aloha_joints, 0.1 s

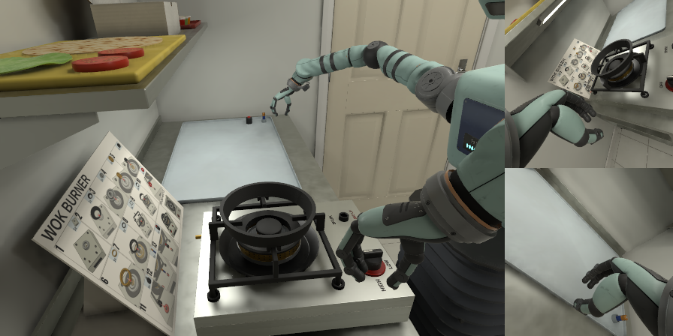R joints 45 103 -70 55 160 -49 -31, 413 -731 113, 0 0 -100, 98 -17 0, 28, tips 12 19 104, 20 60 105, 5 60 105. L joints 96 96 -76 108 127 -65 15, 497 308 257, 0 0 -100, -82 57 0, 22, tips 13 -22 104, 20 -56 105, 5 -56 105. Torso joints 240. Base. Camera 655 554 537, -7 -88 -47, -99 10 -4
[1.673, 1.678, -1.334, 1.876, 2.216, -1.138, 0.269, 0.27, 0.013, -0.022, 0.104, 0.020, -0.056, 0.105, 0.005, -0.056, 0.105, 0.786, 1.795, -1.220, 0.962, 2.793, -0.849, -0.542, 0.35, 0.012, 0.019, 0.104, 0.020, 0.060, 0.105, 0.005, 0.060, 0.105, 0.240, 0.000, 0.000, 0.000]

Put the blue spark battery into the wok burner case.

[1.674, 1.675, -1.335, 1.876, 2.214, -1.140, 0.273, 0.26, 0.013, -0.023, 0.104, 0.020, -0.056, 0.105, 0.005, -0.057, 0.105, 0.786, 1.790, -1.219, 0.953, 2.795, -0.854, -0.544, 0.36, 0.013, 0.019, 0.104, 0.020, 0.060, 0.106, 0.005, 0.060, 0.106, 0.240, 0.001, -0.002, 0.000]
